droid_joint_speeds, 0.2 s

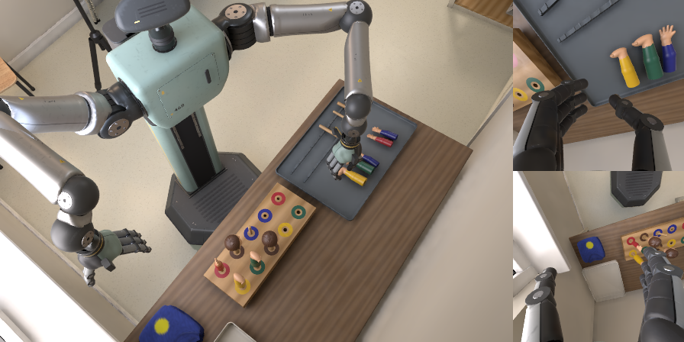R joints -5 141 11 103 -77 50 27, 431 -440 463, 0 0 -100, 0 100 0, 126, tips 0 -75 145, 23 74 147, 0 74 147, -23 74 147. L joints 96 55 -107 104 -68 1 29, 532 280 141, 10 -12 -99, 35 93 -8, 33, tips 0 25 145, 23 -24 146, 0 -25 146, -23 -24 147. Torso joints 770. Base. Camera 882 -292 1454, -37 24 -90, 64 76 -6

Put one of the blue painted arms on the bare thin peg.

[0.00, -0.01, 0.00, 0.01, 0.01, -0.01, 0.01, 0.00, 0.000, 0.000, 0.000, 0.000, 0.000, 0.000, 0.000, 0.000, 0.000, 0.000, 0.000, 0.000, -0.18, 0.37, -0.06, -0.18, 0.18, -0.12, 0.04, 0.74, 0.000, 0.005, 0.000, 0.000, 0.000, 0.000, 0.000, 0.000, 0.000, 0.000, 0.000, 0.000, 0.005, 0.000, 0.000, 0.00]
